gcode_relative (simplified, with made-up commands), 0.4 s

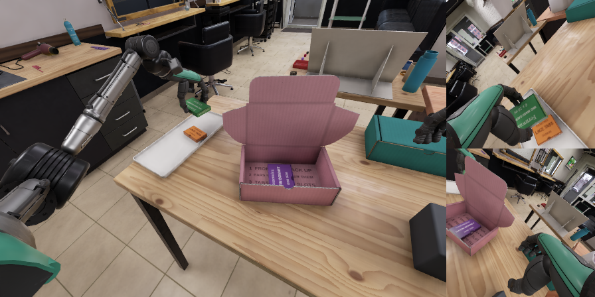R 527 -217 174, -8 16 -98, 90 43 0, 62, tips 15 8 124, 21 85 125, 4 86 125, -13 86 121, -27 88 109. L 643 347 116, 2 1 -100, -91 41 -1, 53, tips 15 -13 125, 24 -81 126, 6 -81 125, -10 -43 56, -22 -42 51. Base. Head 22 33. Camera 160 34 434, 67 31 -67, 37 -93 -7

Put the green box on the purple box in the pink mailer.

T1 G91 G1 X0.0 Y0.0 Z0.0 A0.0 B0.0 C0.0 S62.3
T2 G91 G1 X-74.5 Y-30.1 Z0.6 A-0.1 B-0.2 C-16.2 S37.9
